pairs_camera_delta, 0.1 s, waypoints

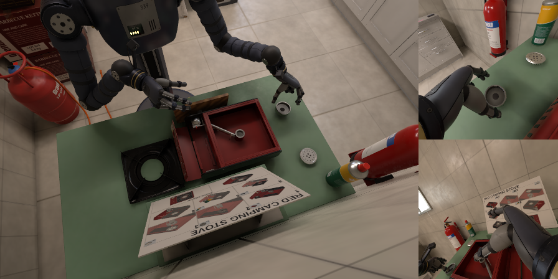R -77 -145 701, 94 8 33, 18 71 -69, 96, tips 15 -12 123, 24 105 124, 6 106 125, -10 40 66, -21 39 60. L 338 -169 968, -2 72 70, -100 -3 1, 90, tips 15 6 124, 24 -100 125, 6 -99 125, -10 -41 66, -21 -39 60. Base. Camera 902, 1 -38 -92

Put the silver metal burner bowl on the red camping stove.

R: position x=+1 y=+0 z=+0 thumb thumb_x=+0 thumb_y=+0 thumb_z=+0 index index_x=-1 index_y=+0 index_z=+0 middle middle_x=+0 middle_y=+0 middle_z=+0 ring ring_x=+0 ring_y=+0 ring_z=+0 little little_x=+1 little_y=+0 little_z=+1 | L: position x=+0 y=+3 z=+3 rotation rx=-0.5 ry=+0.3 rz=+0.4 grip=-7 thumb thumb_x=+0 thumb_y=-5 thumb_z=+0 index index_x=+0 index_y=+5 index_z=+0 middle middle_x=+0 middle_y=+5 middle_z=+0 ring ring_x=+0 ring_y=+0 ring_z=+0 little little_x=+1 little_y=+0 little_z=+1 | base forward=+0 left=+0 turn_left=+0.0
